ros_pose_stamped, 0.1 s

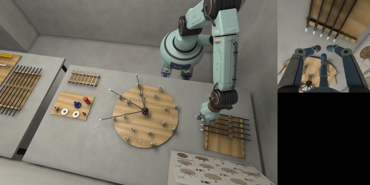R 462 135 104, 0 -1 -100, 98 -20 1, 19, tips 0 -18 147, 15 9 146, -15 9 146. Base. Camera 795 -116 929, -46 -14 -88, -19 98 -5
pose: {position: {x: 0.4618, y: 0.1353, z: 0.1041}, orientation: {x: 0.774, y: 0.633, z: -0.002, w: 0.005}}
gripper: {position: 0.0191}
thumb: {thumb_x: 0.0000, thumb_y: -0.0177, thumb_z: 0.1469}
index: {index_x: 0.0151, index_y: 0.0086, index_z: 0.1462}
middle: {middle_x: -0.0152, middle_y: 0.0089, middle_z: 0.1464}
base: {forward: 0.0000, left: 0.0000, turn_left: 0.000}

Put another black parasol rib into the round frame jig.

pose: {position: {x: 0.4857, y: 0.1946, z: 0.0951}, orientation: {x: 0.749, y: 0.663, z: 0.003, w: 0.004}}
gripper: {position: 0.0194}
thumb: {thumb_x: 0.0000, thumb_y: -0.0176, thumb_z: 0.1469}
index: {index_x: 0.0153, index_y: 0.0086, index_z: 0.1462}
middle: {middle_x: -0.0154, middle_y: 0.0092, middle_z: 0.1464}
base: {forward: 0.0000, left: -0.0001, turn_left: 0.000}
